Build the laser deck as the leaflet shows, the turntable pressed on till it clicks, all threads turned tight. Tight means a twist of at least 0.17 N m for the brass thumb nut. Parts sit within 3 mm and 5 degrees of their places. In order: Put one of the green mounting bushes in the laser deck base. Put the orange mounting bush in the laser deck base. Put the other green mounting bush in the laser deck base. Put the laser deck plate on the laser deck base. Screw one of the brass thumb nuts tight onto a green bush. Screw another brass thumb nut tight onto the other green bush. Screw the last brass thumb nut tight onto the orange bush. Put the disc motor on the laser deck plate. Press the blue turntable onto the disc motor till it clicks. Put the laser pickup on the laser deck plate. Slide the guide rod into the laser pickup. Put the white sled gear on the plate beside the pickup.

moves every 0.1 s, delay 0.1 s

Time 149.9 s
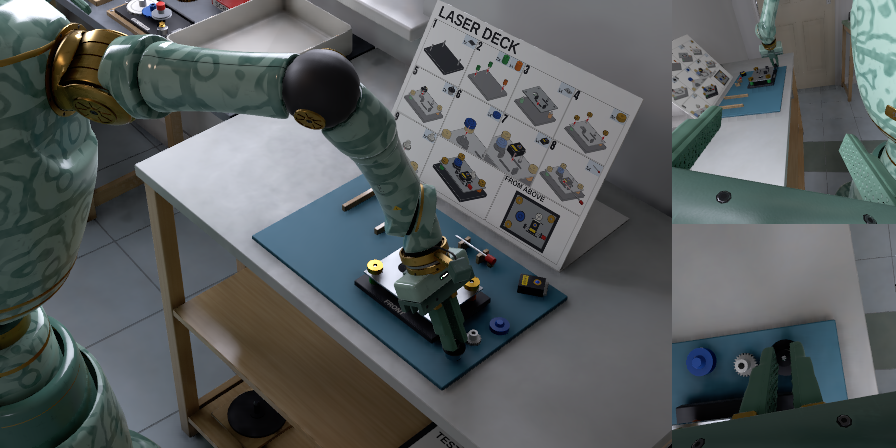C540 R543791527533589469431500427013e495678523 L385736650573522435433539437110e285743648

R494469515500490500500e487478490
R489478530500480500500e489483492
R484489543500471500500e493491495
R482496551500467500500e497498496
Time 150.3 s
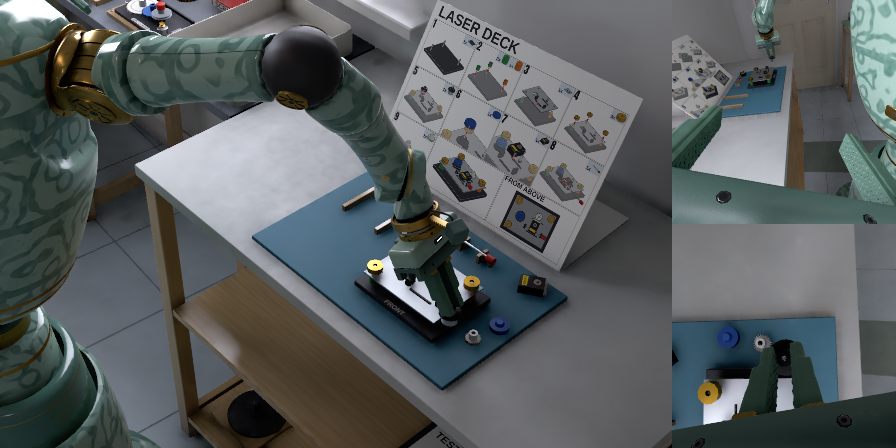C540 R540778534538589475445500417013e490669519 L385736650573522435433539437110e285744648

R480499553500466500500e500503498
R480501550500467500500e502504499
R482503546501470500500
R488509531501480500500
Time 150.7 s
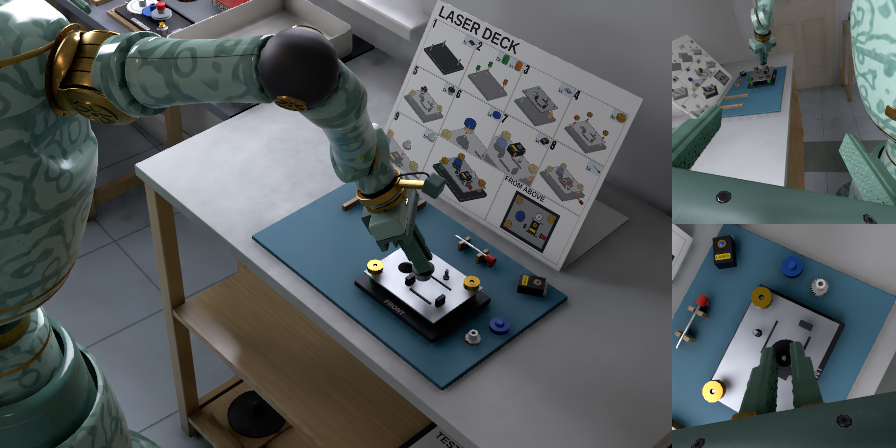C540 R530777559546589499498500400013e490670519 L385736650573522435433540437110e285743648

R494514513501491500500
R498511503
R500505500500500500500
hold
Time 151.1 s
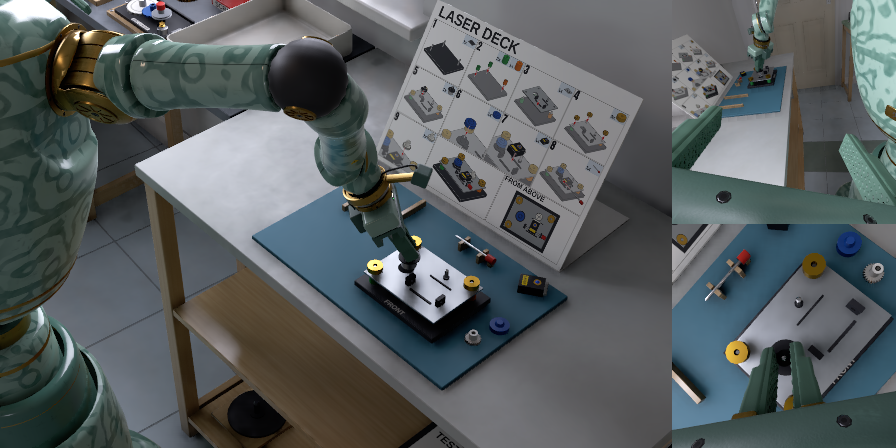C540 R527782565545589506511501401013e492674520 L385736650573522435433539437110e285744648

hold
hold
R498499502500500501500
R496498504
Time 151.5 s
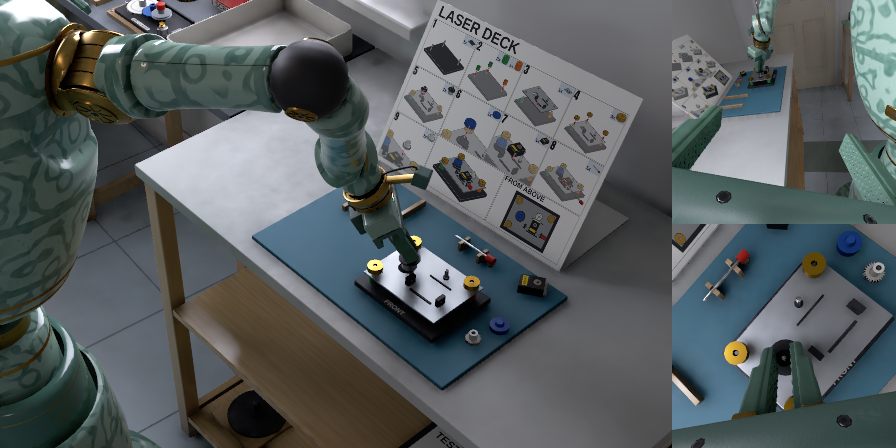C540 R527782565545589506511501401013e492674520 L385736650573522436433539437110e285743648

R497499503500499501500
R499501501
hold
hold
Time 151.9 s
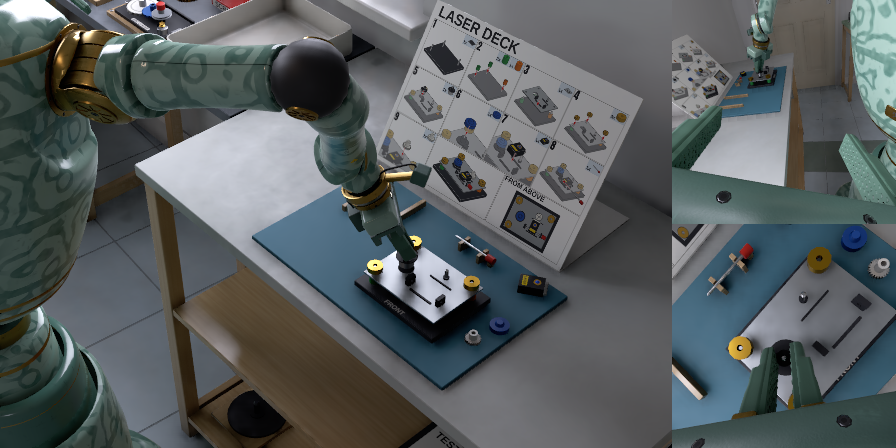C540 R526782566544590506512501401013e493674521 L385736650573522436433539437110e285743648

hold
R500500500
R500501500
R500503500
R500504500
R500504500
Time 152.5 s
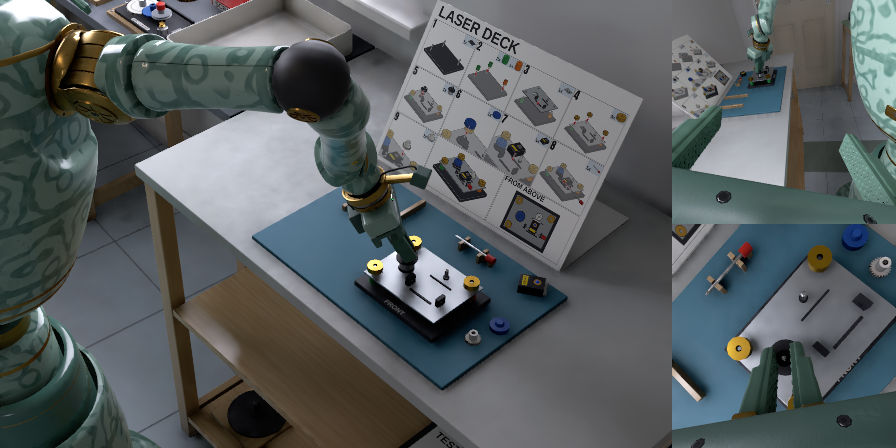C540 R526783566544590506512501401013e493675521 L385736650573522435433539437110e285743648

R499504500
R499505499
R500505499
R500505500
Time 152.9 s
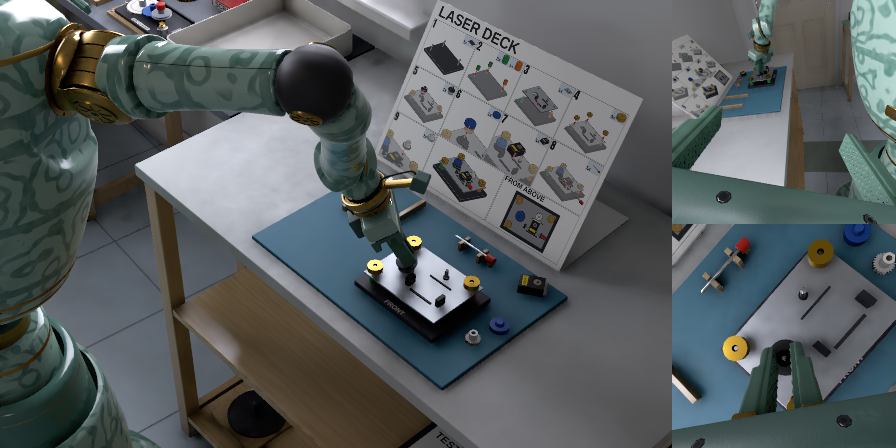C540 R526785566544590506512501401013e494676522 L385736650573522436433539437110e285743648

R500505500
R500504500
R499504500
R499504500
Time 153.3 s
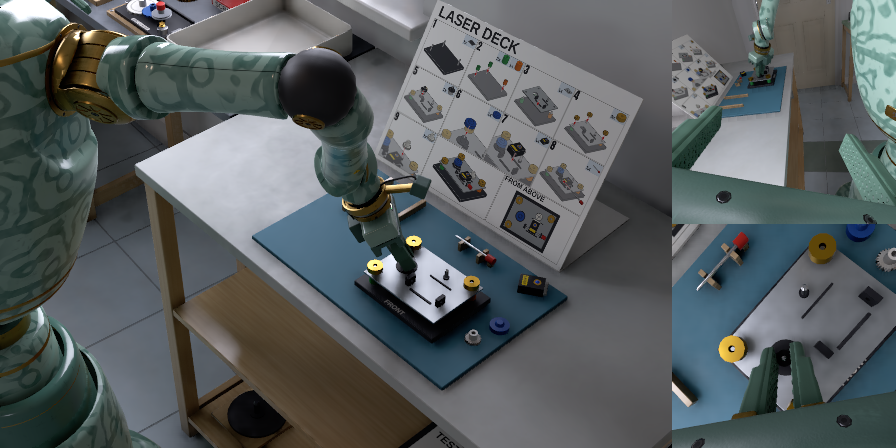C540 R526788566544590506512501401013e495678522 L385736650573522436433539437110e285743648

R500499500
hold
R500500500
hold
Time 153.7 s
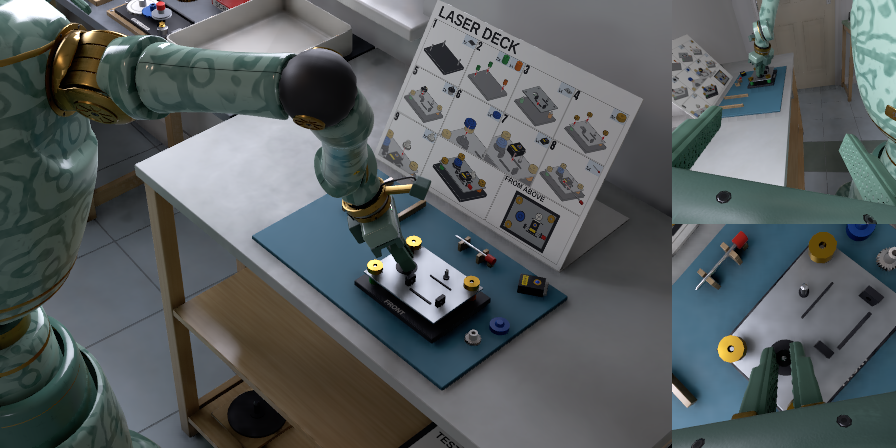C540 R526788566544590506512501401013e495678522 L385736650573522435433539437110e285744648

hold
hold
R500500500500500500512
hold
hold
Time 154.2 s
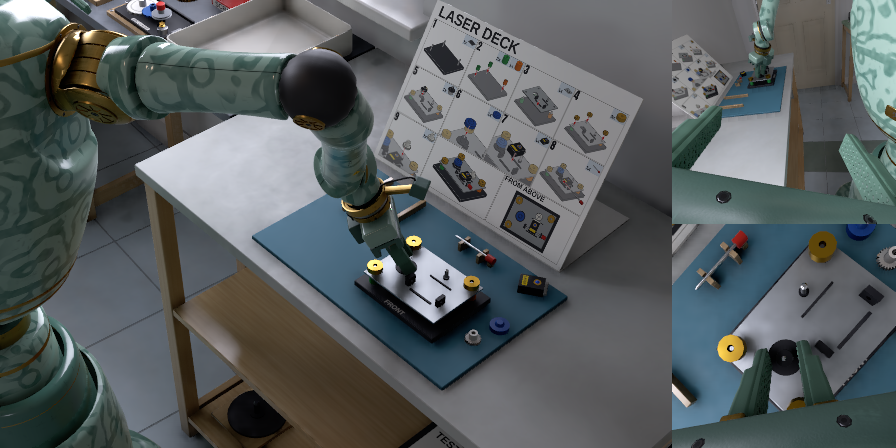C540 R526788566544590506512501401025e495679522 L385736650573522435433539437110e285743648

R500492497500500501500
R499482493500500503516
R507482486499500506500
R520492481499499510500
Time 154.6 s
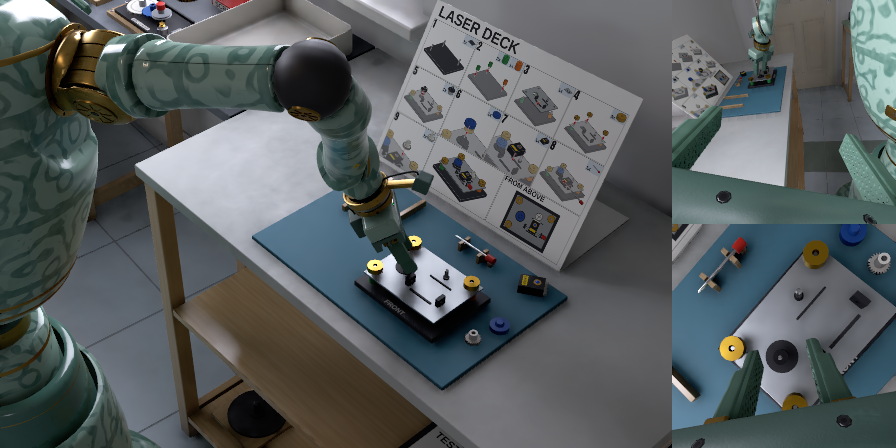C540 R527783564541591506512501401041e493675521 L385736650573522435433539437110e285743648

R528499480499498511500
R530500481499498510500e505494516
R528498481499499509500e503506501
R526499482499499509500e501517489
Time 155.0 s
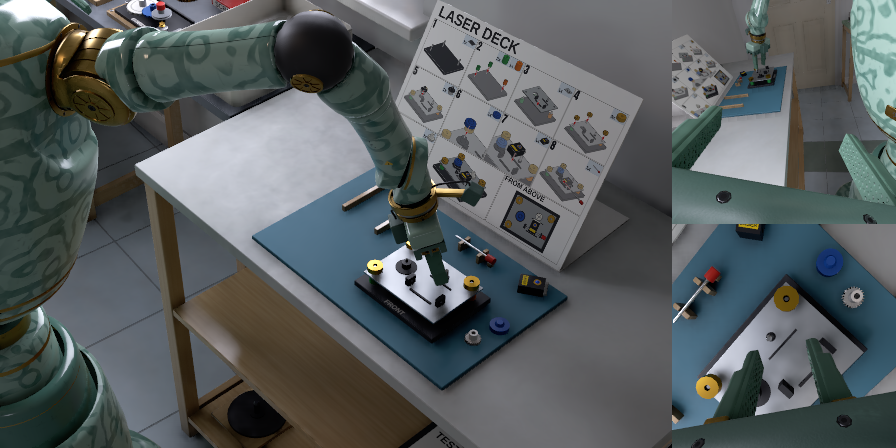C540 R539783556527596504514500401041e494669527 L385736650573522436433539437110e285743648

R523500483499498510500
R526501481499498511500
R533500476499498513500
R533502477499498513500
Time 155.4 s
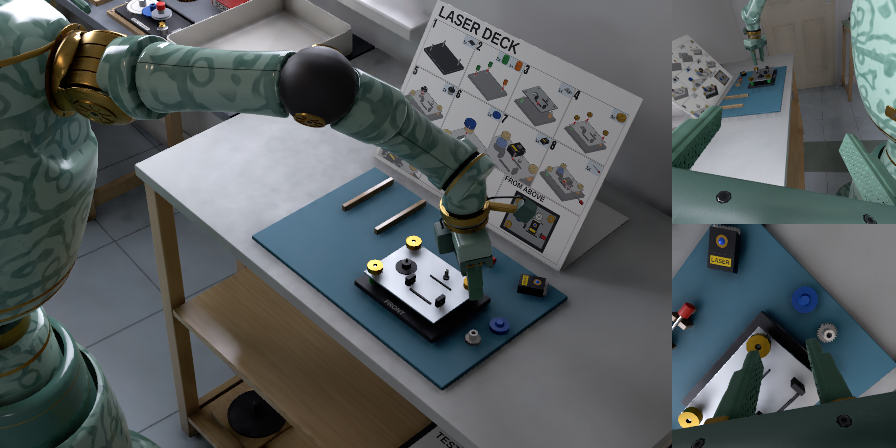C540 R554783546509600502516501401041e496682524 L384736650573522436433539437110e285744648

R524508484499499509500
R513512491499499504500
R505507495499500501500
R501502498
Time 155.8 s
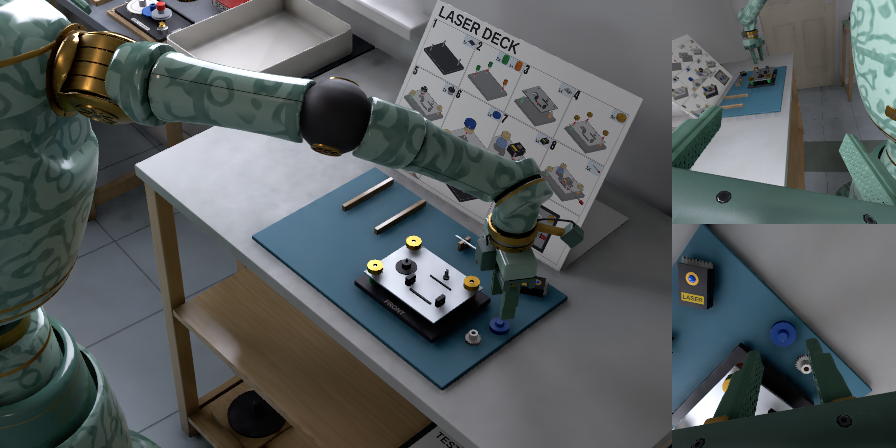C540 R561786542500600501518501402041e499693529 L385736650573522436433539437110e285744648

R500500499
hold
R500502500
R500510502
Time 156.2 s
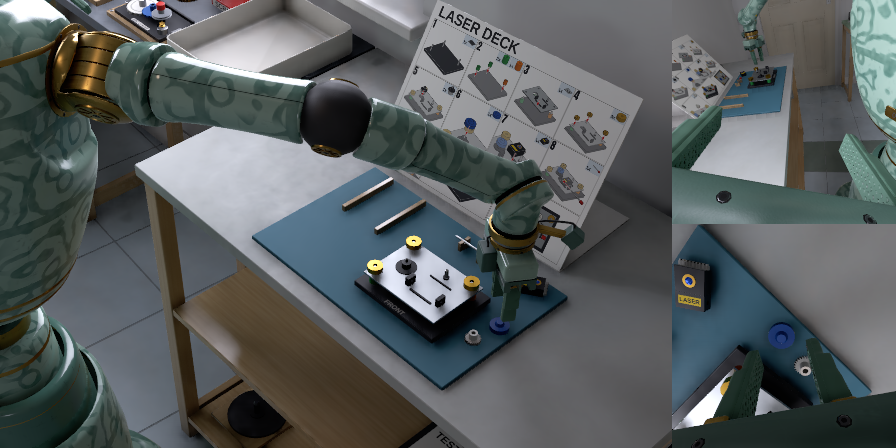C540 R561787541500600501517501402041e500694529 L385736650573522436433539437110e285744648

R499516503499500501500
R499518502
R500516500
R500513500
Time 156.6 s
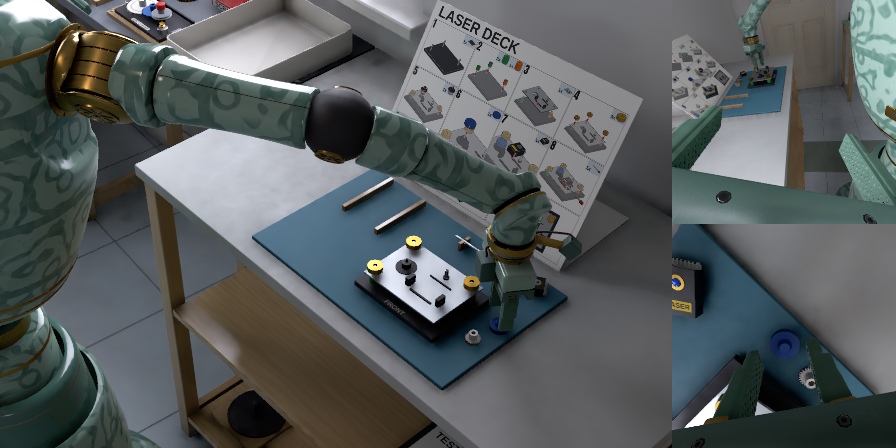C540 R561795542499600500517500401041e501700533 L385736650573522436433539437110e285744648

R500510500
R500507500
R500504499
hold
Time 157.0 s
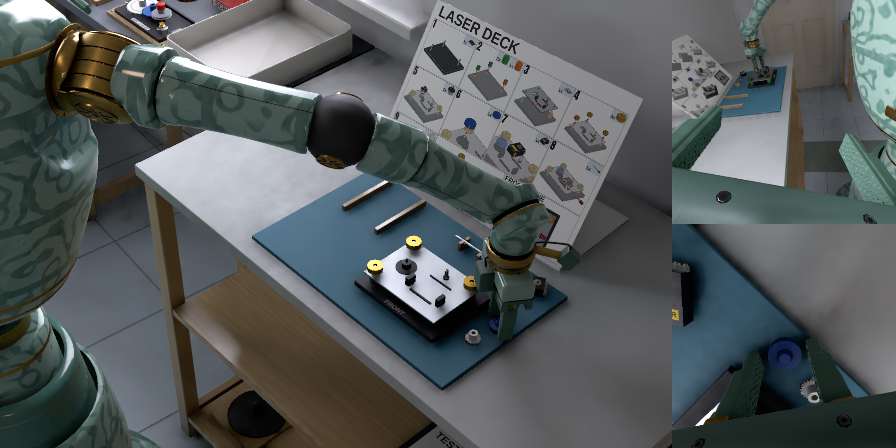C540 R561798542499600500517500401041e501702535 L385736650573522436433539437110e285744648

hold
R500500500500500500460
hold
hold
hold
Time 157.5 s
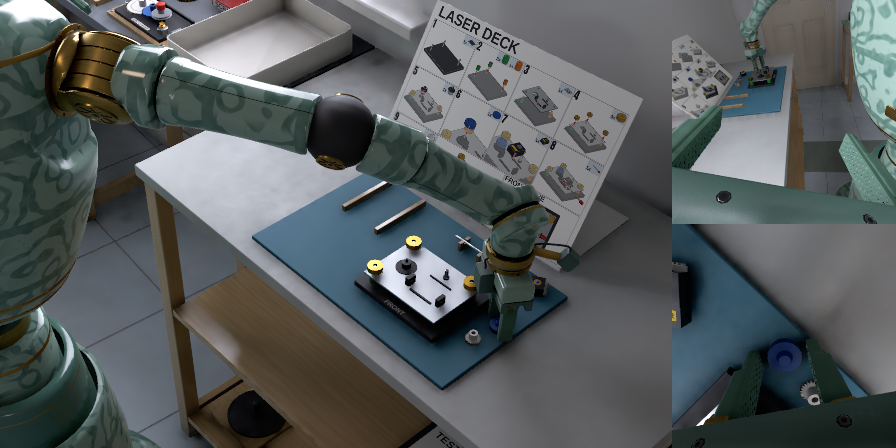C540 R561798542499600500517500401041e501703535 L385736650573522436433539437110e285744648

hold
hold
hold
hold
R499487500
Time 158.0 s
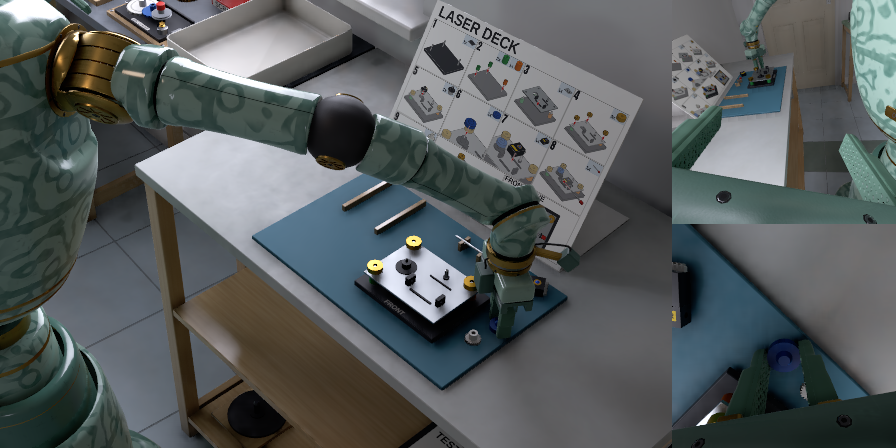C540 R561798542499600500517500401028e501703535 L385736650573522436433539437110e285744648

R498474500
R494468503500504500500
R487468508500509500500
R475476517501518500500
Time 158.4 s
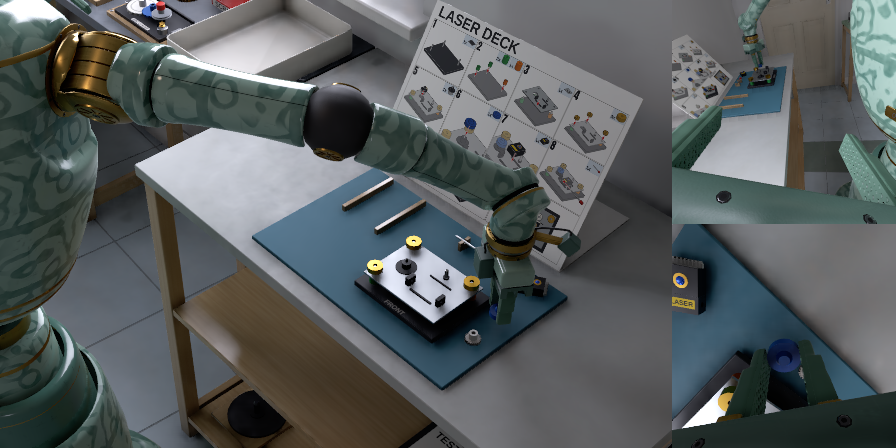C540 R560789543499600500515500401028e500695530 L385736650573522435433539437110e285744648

R464486525501526501500
R457493529500530501500
R456496531500531501500
R457498530500531501500e495482499
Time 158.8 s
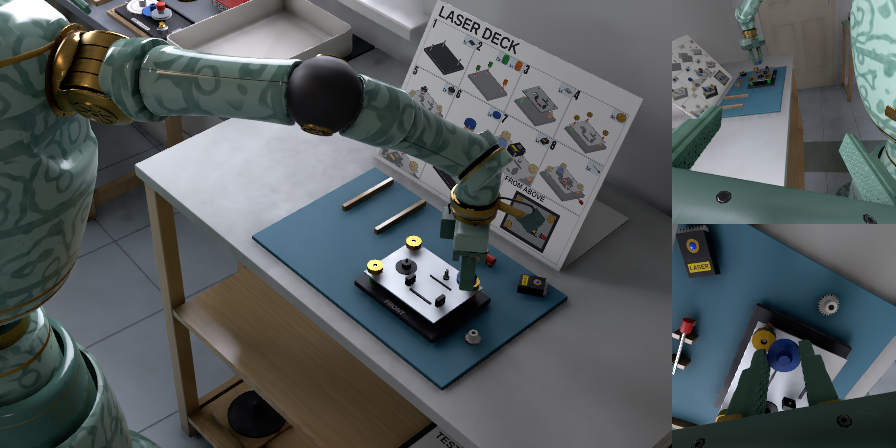C540 R545782552500600500480500402028e496681524 L385736650573522435433539437110e285744648

R460499528500529500500
R470502521501522500500
R481506512501513501500
R492505506501507501500
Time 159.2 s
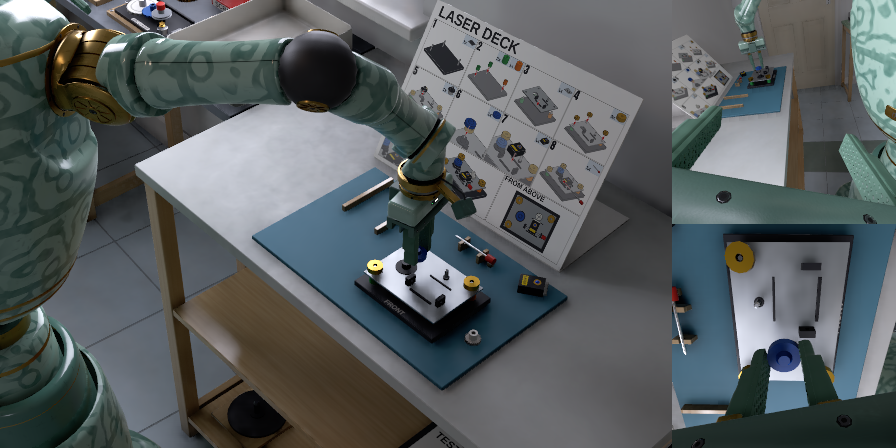C540 R528781564500600501443501418028e495674525 L385736650573522435433539437110e285744648

R498503502500502500500
hold
hold
hold
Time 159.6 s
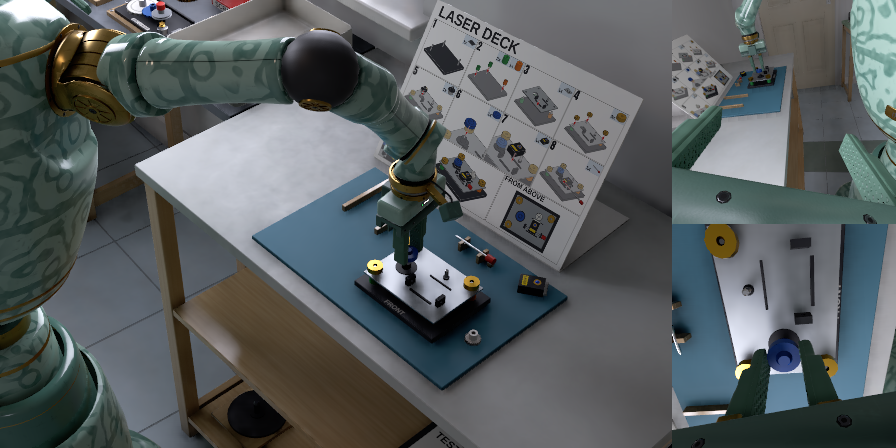C540 R526783565500600501438501422028e495674526 L385736650573522435433539437110e285744648

R499501500
R499502501
R499503501
R499503501
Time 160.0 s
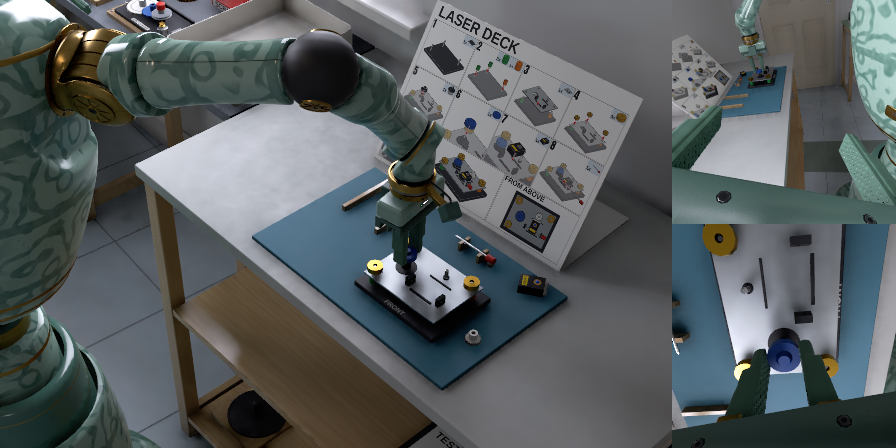C540 R526784566499600501438500422028e496675526 L385736650573522436433539437110e285744648

R500504500
R500504500
R500504499
R500504499
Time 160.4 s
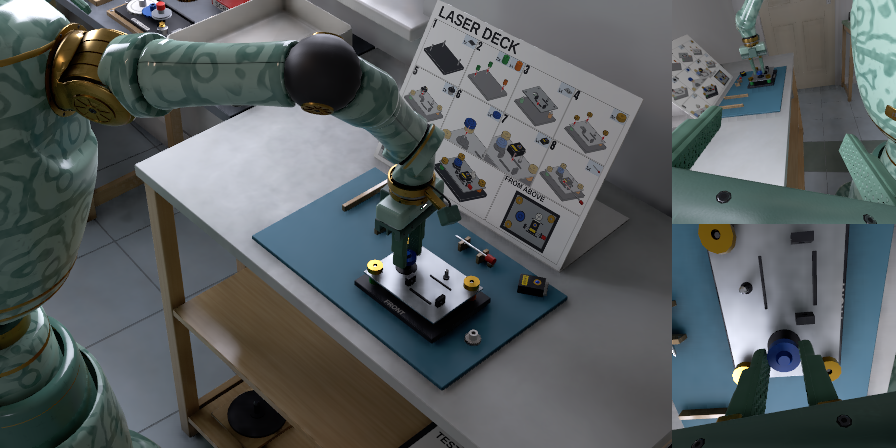C540 R526786566500600501438501422028e496676527 L385736650573522436433539437110e285744648

R499503500
R500500500
hold
hold
hold
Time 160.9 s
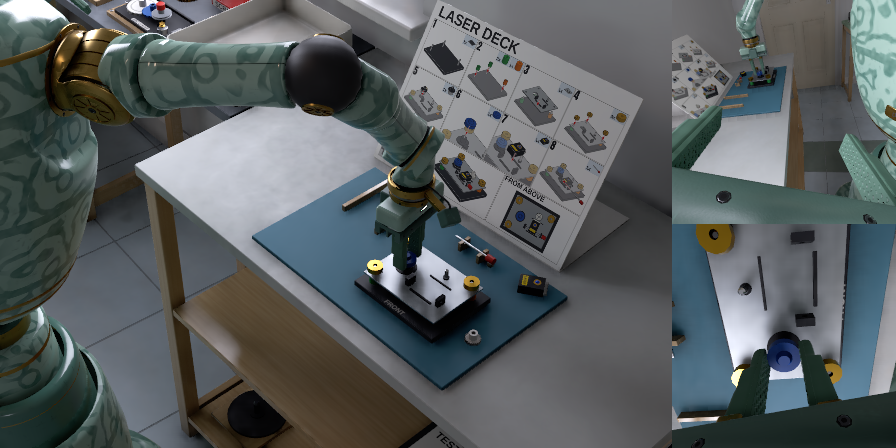C540 R526786566500600501438501422028e496677527 L385736650573522435433539437110e285744648

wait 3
R499501500
R499503500
R500504500
R500506499
R500507499
R500508499
R500510500
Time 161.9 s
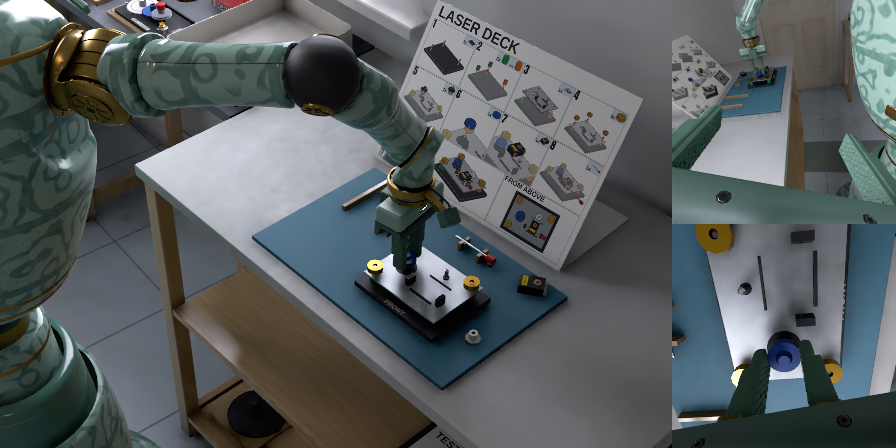C540 R526786566500600501438501422028e496677527 L384736650573522436433540437110e285743648

R499511500
R501501500
hold
R500501500
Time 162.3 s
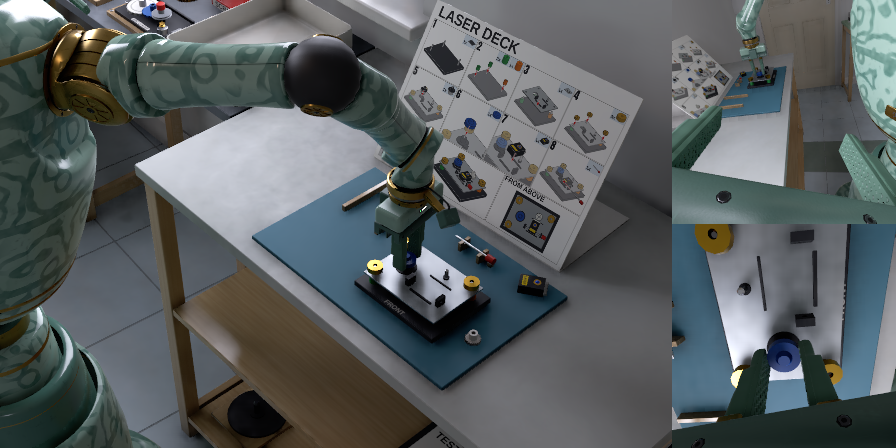C540 R526787566500600501438501422028e496677527 L384736650573522435433539437110e285744648

hold
R500501500
hold
R500500500
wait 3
R500500500500500500510
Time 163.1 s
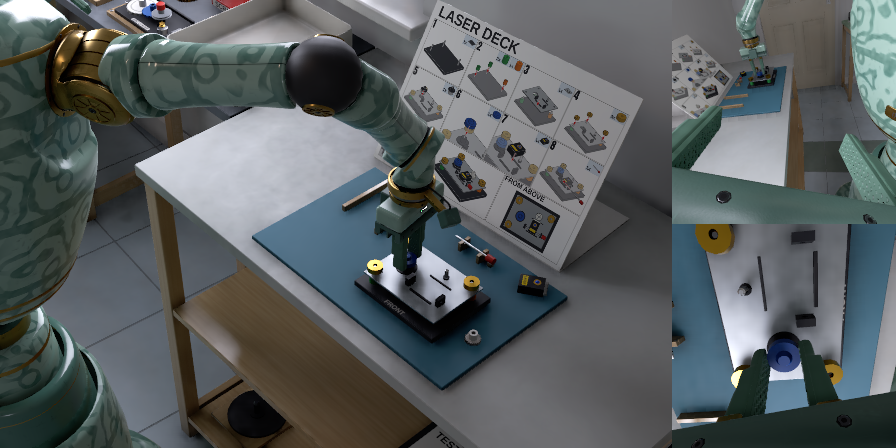C540 R526787566500600501438500422028e496677527 L385736650573522436433539437110e285744648

hold
hold
R502493499499499500500
R507482498498498499500
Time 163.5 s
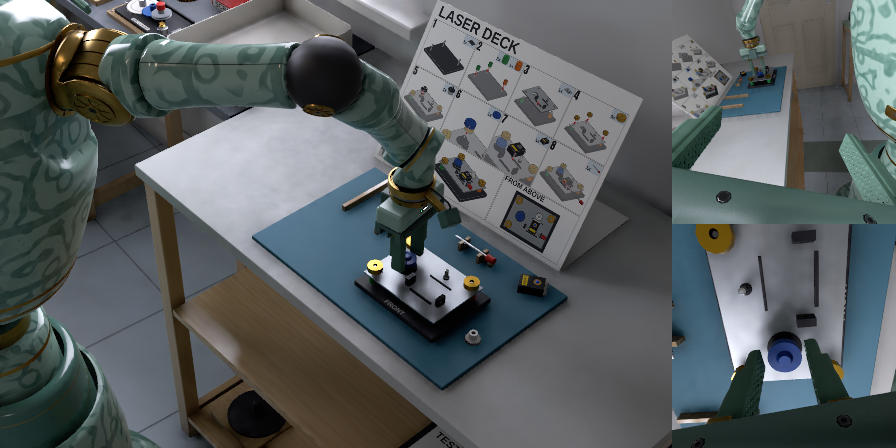C540 R526787566500600501438500422038e497677527 L385736650573522436433539437110e285744648

R522483497496495494500
R543494496492489488503
R557504495490485485500
R562506495490485483500
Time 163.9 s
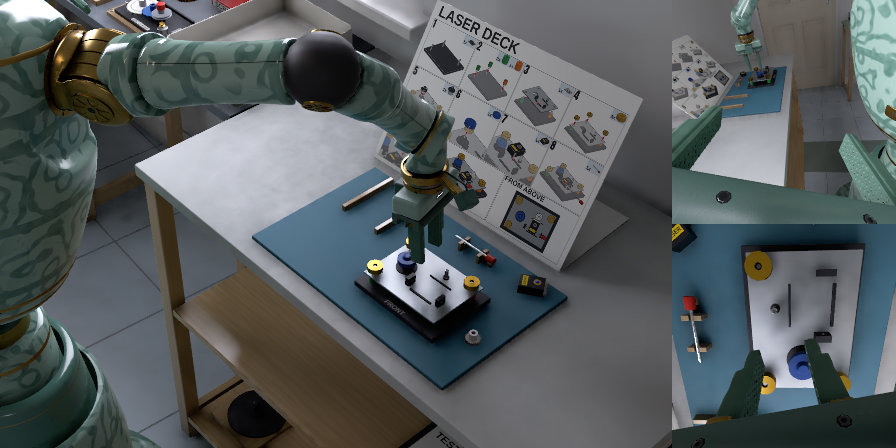C540 R536781565509599494446500416041e497677528 L384736650573522436433540437110e285744648

R561505495491485481500
R559504496492485481500
R550505497494487484500
R535507497497491489500
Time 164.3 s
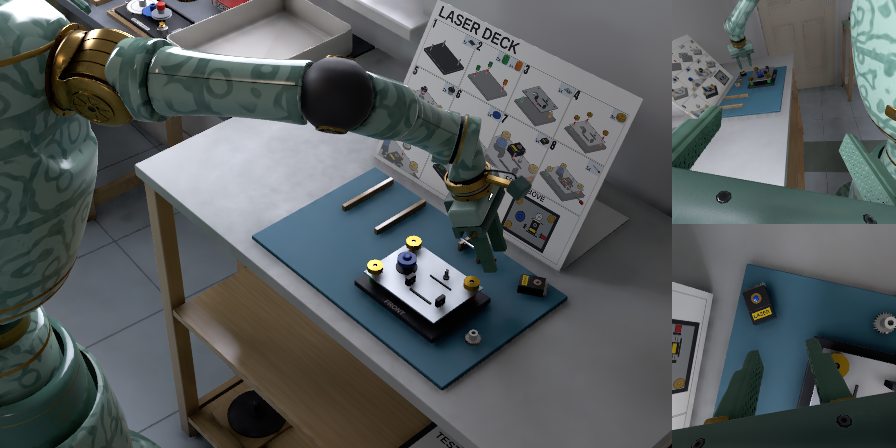C540 R563784564536592487466500406041e500689532 L385736650573522436433539437110e285744648

R519506498499496493500
R507502499
R501500500500499499500
hold
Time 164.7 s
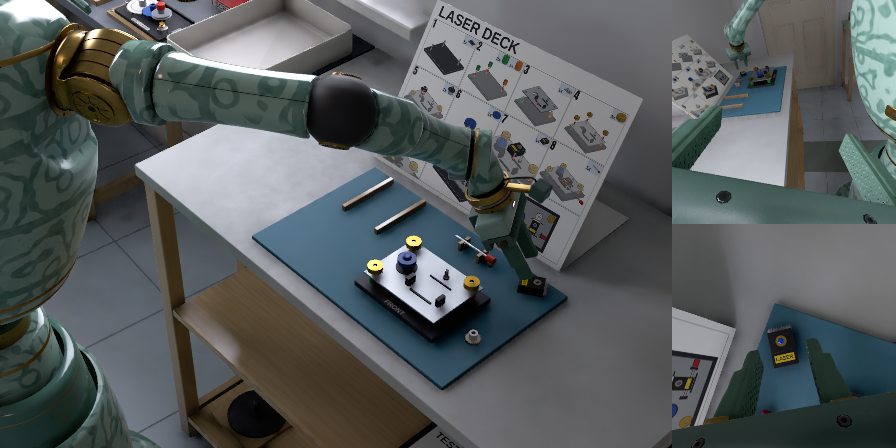C540 R573786563547587488473501404041e501695534 L385736650573522436433539437110e285744648

hold
R500502501
R500505502499499500500
R502508502
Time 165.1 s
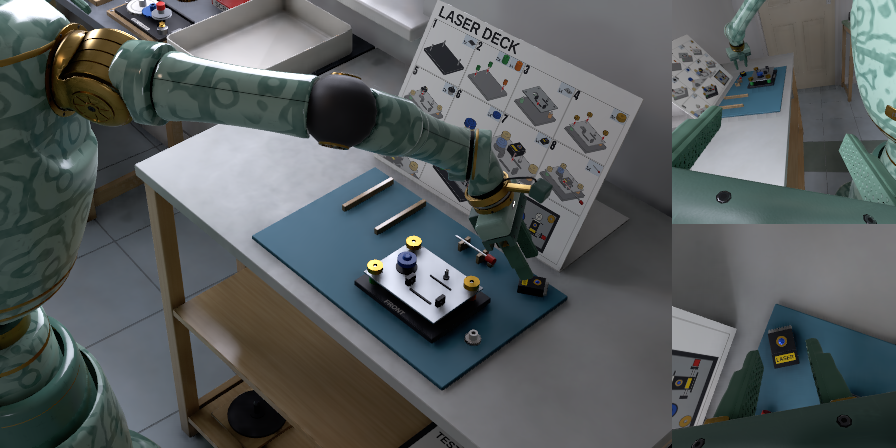C540 R573787564547587488475501403041e501696534 L385736650573522436433539437110e285744648

R505510500
R506512498
R507512498
R506511498
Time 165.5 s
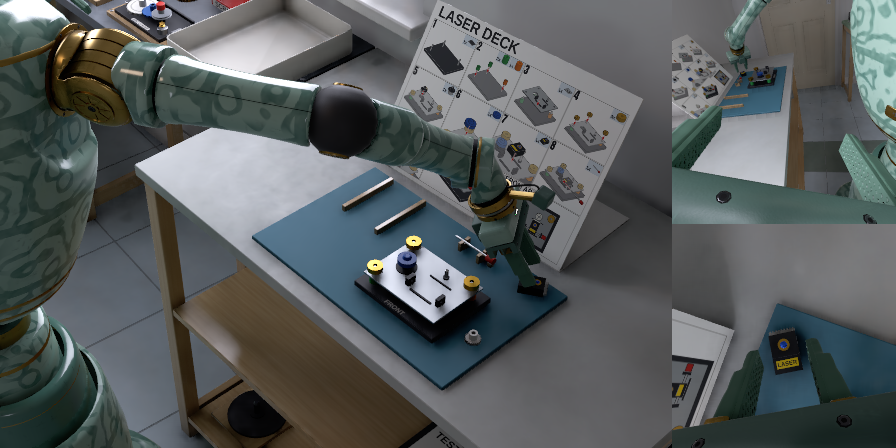C540 R575791564547587488475500403041e501700536 L385736650573522436433539437110e285744648

R504509499
R503506499
R503504499
R502502499
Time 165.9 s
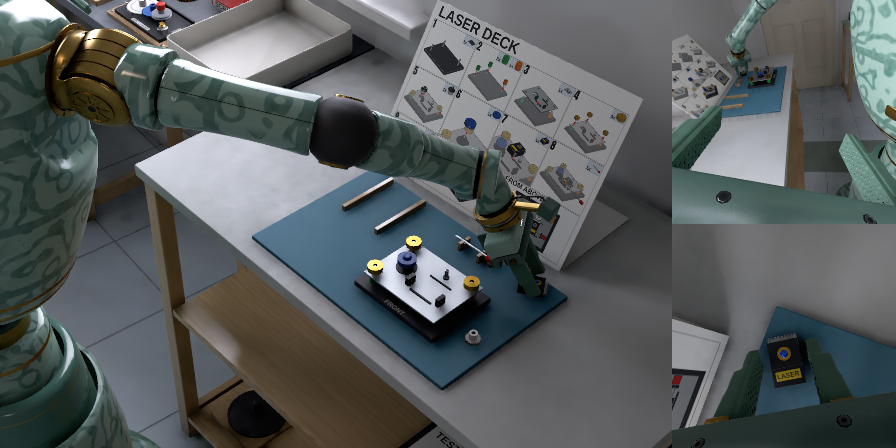C540 R577796563547587488475500403041e501705537 L385736650573522436433539437110e285744648

hold
hold
R499500500500500500460
hold
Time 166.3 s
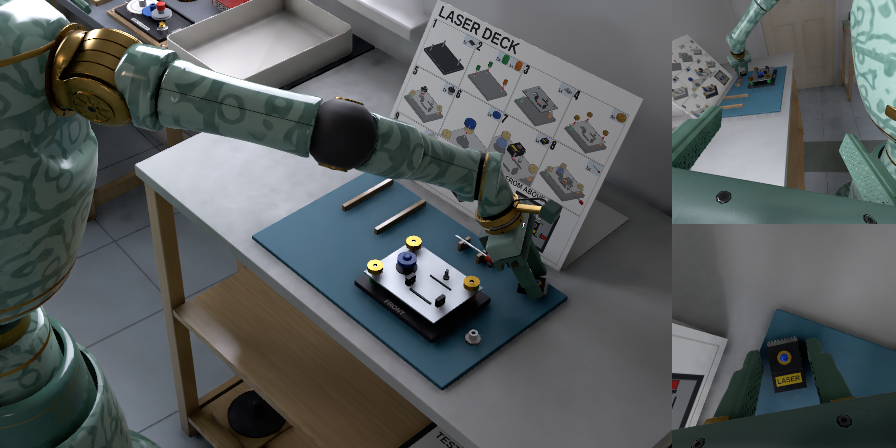C540 R578796563547587488475500403041e501706538 L385736650573522436433539437110e285744648

hold
hold
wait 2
R500487500
R499473499500499500500
